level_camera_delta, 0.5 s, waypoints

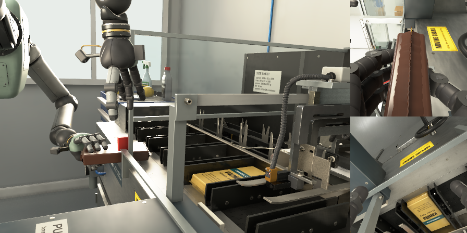R -113 94 602, 9 100 0, 11 -1 99, 105, tips 0 -62 145, 23 103 129, 0 61 146, -23 103 129. L -221 270 785, 67 -1 -74, 6 100 4, 28, tips 0 24 145, 23 -22 146, 0 -21 147, -23 -21 147. Camera 292, 1 18 98, 100 -4 0

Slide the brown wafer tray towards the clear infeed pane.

R500500500500500500501t500500500i500499501m500500500r500499501 L549502514500499500485t500493498i500505498m500504499r500503499
